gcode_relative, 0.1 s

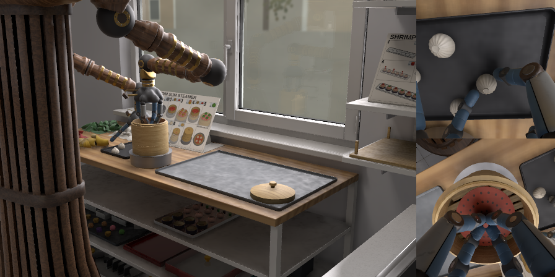R 555 16 188, 0 0 -100, 98 20 0, 7, tips 0 -13 178, 13 0 179, 0 14 179, -14 0 179. L 717 220 29, -2 4 -100, 85 53 0, 44, tips 0 32 179, 146 0 158, 0 -31 179, -144 0 160. Base. Camera -1127 -1369 670, 82 52 -25, 53 -85 0

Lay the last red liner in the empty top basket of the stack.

T1 G91 G1 X0.0 Y0.0 Z0.0 A0.0 B0.0 C0.0 S0.0
T1 M100 (middle) -0.1 0.9 1.1
T2 G91 G1 X0.0 Y0.0 Z0.0 A0.0 B0.0 C0.0 S43.5
T2 M100 (thumb) 0.0 -1.5 0.0
T2 M100 (middle) 0.0 1.3 0.0
